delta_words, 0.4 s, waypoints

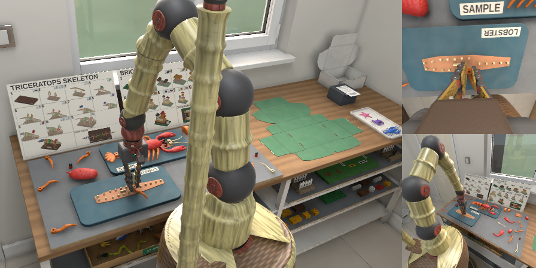R -159 934 1037, 0 100 0, 88 0 48, 12. Base. Camera 1000, 5 56 83, 100 -9 0

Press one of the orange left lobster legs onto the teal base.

R down 6 near 1 tipaway 0 close 12 B500500500
